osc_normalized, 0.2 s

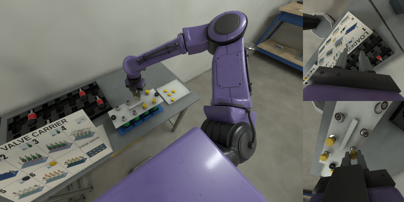R 483 -179 162, 0 0 -100, 76 65 0, 23. L 461 421 330, 0 0 -100, 83 56 0, 36. Base. Head -33 56. Camera 110 -39 668, 47 -30 -83, -54 -84 0

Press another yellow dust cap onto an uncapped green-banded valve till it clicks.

[-0.003, -0.002, -0.054, 0.000, 0.000, 0.000, 1.00, 0.000, 0.000, 0.000, 0.000, 0.000, 0.000, 0.23, 0.000, 0.000, 0.000, 0.000, 0.000]
